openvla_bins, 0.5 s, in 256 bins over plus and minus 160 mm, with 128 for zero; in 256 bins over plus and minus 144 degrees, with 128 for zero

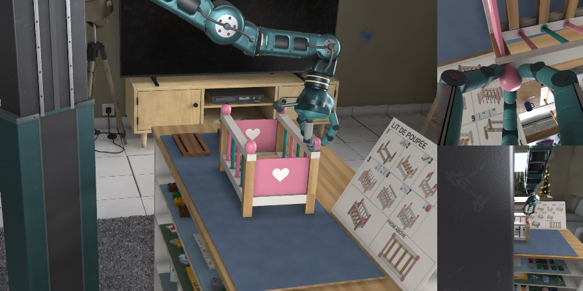R 246 -10 1660, 9 81 58, 43 -56 71, 25, tips 0 -20 152, 18 10 152, -18 10 152. Base. Camera 795, 4 -93 -36

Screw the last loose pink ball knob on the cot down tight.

128 128 128 126 180 148 17 128 128 128 128 128 128 128 128 128 128 128 128
